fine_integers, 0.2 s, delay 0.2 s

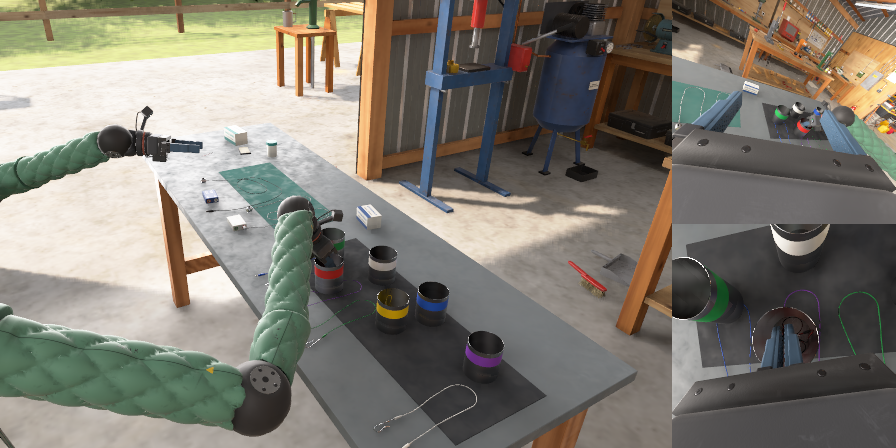R 950 -199 66, 49 -5 -87, -10 -100 0, 5. L 798 186 314, 84 -54 -10, -50 -82 27, 110. Camera 169 -1083 833, 59 65 -48, 75 -66 3
95032,-19891,6574,30095,-1504,7991,463,79809,18563,31442,19750,-2980,16404,11000

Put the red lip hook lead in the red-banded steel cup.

95055,-19905,6542,30096,-1503,7992,1463,79805,18557,31449,19761,-2987,16412,11000
